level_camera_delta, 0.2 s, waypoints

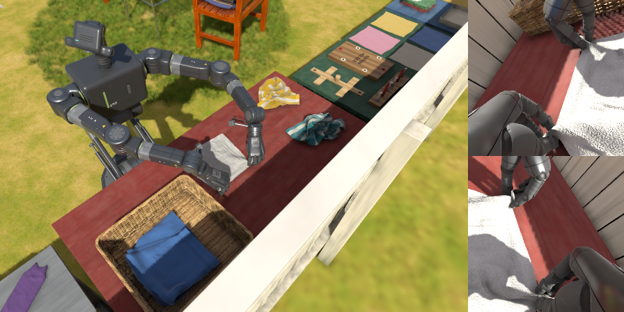R -39 1146 722, -1 100 0, 100 1 -1, 1, tips 14 37 125, 21 54 127, 7 53 128, -13 47 122, -28 49 110. L 98 1147 863, -1 100 0, -7 0 100, 0, tips 19 -43 125, 24 -60 126, 3 -50 126, -13 -48 122, -27 -50 109. Base. Camera 1951, 1 79 61, 100 -2 0

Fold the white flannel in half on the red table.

R499499499500499499561t502468499i499531499m498531499r500536500l499536500 L500500501500500500562t496538500i496472500m502467499r500465500l499466501 B500500500
